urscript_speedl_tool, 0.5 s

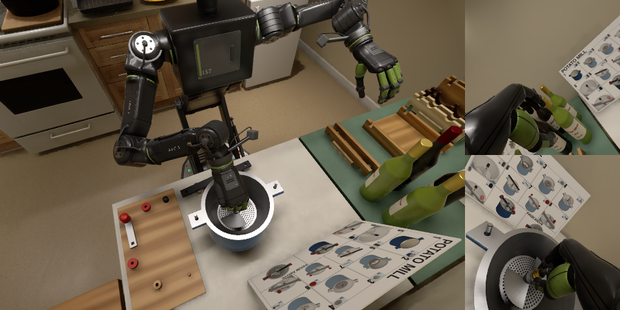R 15 610 264, 1 100 -1, 43 -1 -90, 5, tips 15 32 124, 16 59 125, 7 45 63, -10 43 56, -22 42 51. L 394 420 505, 27 89 -37, -33 45 83, 51, tips 15 -14 124, 21 -80 125, 4 -80 126, -13 -80 122, -28 -82 109. Base. Camera 759, 0 81 58, 100 0 0

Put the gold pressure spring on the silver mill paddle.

speedl(in_tool([0.000, 0.000, 0.000, 0.00, 0.00, 0.00]), a=5) # right
rq_move(248) # right
set_thumb([-0.003, -0.023, 0.006]) # right
set_index([-0.003, 0.017, 0.006]) # right
set_middle([0.000, 0.000, 0.000]) # right
set_ring([0.000, 0.000, 0.000]) # right
set_little([0.000, 0.000, 0.000]) # right
speedl(in_tool([0.031, -0.011, 0.007, 0.00, 0.04, -0.02]), a=5) # left
rq_move(121) # left
set_thumb([0.000, 0.000, 0.000]) # left
set_index([0.000, 0.000, 0.000]) # left
set_middle([0.000, 0.000, 0.000]) # left
set_ring([0.000, 0.000, 0.000]) # left
set_little([0.000, 0.000, 0.000]) # left
set_base([0.000, 0.000, 0.000])
